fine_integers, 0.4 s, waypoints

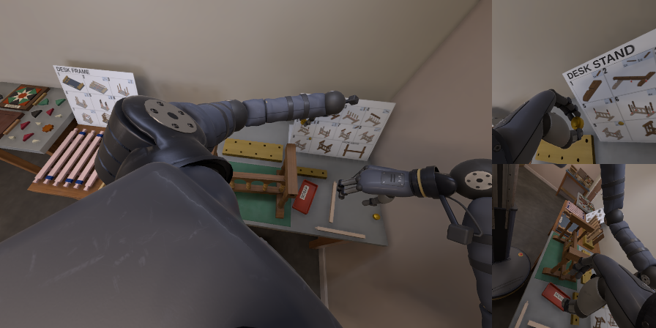R 420 0 326, -1 3 -100, -51 86 3, 47, tips 15 16 124, 23 78 125, 6 78 125, -10 40 66, -21 39 59. L 610 336 215, 1 2 -100, -37 -93 -2, 19, tips 13 -28 125, 24 -61 125, 6 -62 126, -10 -43 55, -22 -42 50. Base. Head 54 61. Camera 89 51 801, 28 39 -88, 81 -59 0
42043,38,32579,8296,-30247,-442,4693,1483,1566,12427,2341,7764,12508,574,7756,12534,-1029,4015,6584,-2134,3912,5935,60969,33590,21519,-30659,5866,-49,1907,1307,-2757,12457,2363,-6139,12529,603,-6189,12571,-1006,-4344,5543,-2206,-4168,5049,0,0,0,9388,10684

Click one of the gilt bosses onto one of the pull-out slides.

42245,-170,31475,7502,-30458,-424,3067,1483,2566,12427,2341,6764,12508,674,7256,12534,-1036,4006,6587,-2164,3915,5870,60945,33704,21477,-30654,5889,-27,414,1522,-4371,12002,2225,-5336,12268,634,-5488,12236,-1019,-4370,5533,-2166,-4169,5042,0,0,-2,9385,10684
